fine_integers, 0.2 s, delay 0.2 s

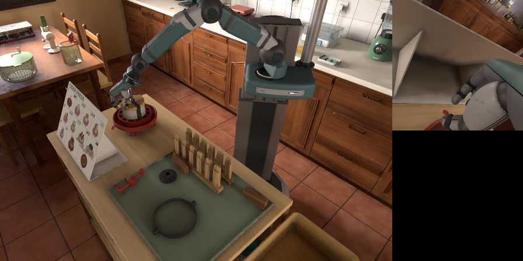R 283 -663 1022, 5 1 -100, 24 -97 1, 10, tips 15 29 124, 15 65 126, 6 43 74. Base. Camera 1242 -128 1715, -76 -15 -63, -17 98 -2
28331,-66255,102220,31178,3733,747,1022,1482,2899,12376,1536,6522,12555,611,4321,7377,0,0,0

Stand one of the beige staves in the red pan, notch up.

38290,-55699,101283,30975,5267,1931,1481,1484,2562,12363,1505,6814,12571,605,4328,7412,25,0,-5
